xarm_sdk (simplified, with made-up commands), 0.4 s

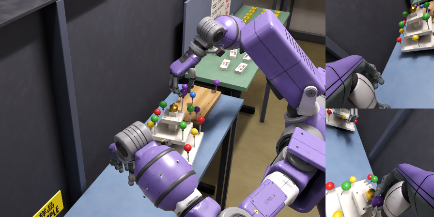R 499 -34 265, -5 -8 -100, 71 70 -9, 18, tips 14 30 125, 24 62 125, 7 63 125, -10 43 55. L 489 360 216, 0 0 -100, -77 64 0, 42, tips 15 -18 124, 24 -75 126, 6 -75 126, -10 -41 66. Camera 50 1063 980, 36 -75 -55, -90 -44 2
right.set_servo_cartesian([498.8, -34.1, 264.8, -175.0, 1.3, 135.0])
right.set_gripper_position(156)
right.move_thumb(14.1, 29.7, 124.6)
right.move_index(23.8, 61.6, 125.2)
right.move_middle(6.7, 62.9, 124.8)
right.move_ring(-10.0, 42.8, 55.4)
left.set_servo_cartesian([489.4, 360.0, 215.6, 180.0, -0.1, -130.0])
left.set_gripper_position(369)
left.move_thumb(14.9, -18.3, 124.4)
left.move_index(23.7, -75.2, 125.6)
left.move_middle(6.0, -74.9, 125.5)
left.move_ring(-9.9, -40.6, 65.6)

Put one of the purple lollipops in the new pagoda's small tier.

right.set_servo_cartesian([498.1, -35.1, 258.3, -175.0, 1.2, 135.0])
right.set_gripper_position(27)
right.move_thumb(15.7, 40.7, 121.7)
right.move_index(22.6, 55.0, 123.1)
right.move_middle(6.7, 59.9, 123.7)
right.move_ring(-10.0, 42.4, 55.6)
left.set_servo_cartesian([489.4, 359.9, 215.6, 180.0, -0.1, -130.0])
left.set_gripper_position(373)
left.move_thumb(14.8, -17.9, 124.5)
left.move_index(23.8, -75.6, 125.5)
left.move_middle(5.9, -74.9, 125.5)
left.move_ring(-9.9, -41.0, 65.4)
